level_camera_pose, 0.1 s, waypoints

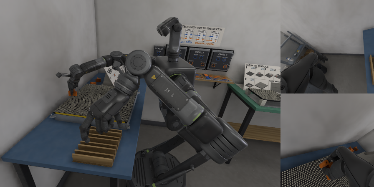R -473 515 980, -8 100 -5, -57 0 82, 1, tips 15 34 124, 16 56 125, 6 45 63, -10 43 56, -22 42 51. L -87 306 353, 0 100 0, 81 0 59, 95, tips 15 8 124, 24 -101 126, 7 -101 125, -10 -40 66, -22 -39 60. Base. Camera 651, 3 44 90, 100 -7 0
R382629495492600495443500582001t500500500i500500500m500500500r500500500l500500500 L478577338500600500581500559095t500500500i500500500m500500500r500500500l500500500 B500500500

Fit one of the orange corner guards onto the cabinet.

R382629495492600494443500582001t502507498i501492497m500499501l501500501 L479576338500600500581500559093r500500499 B549549553
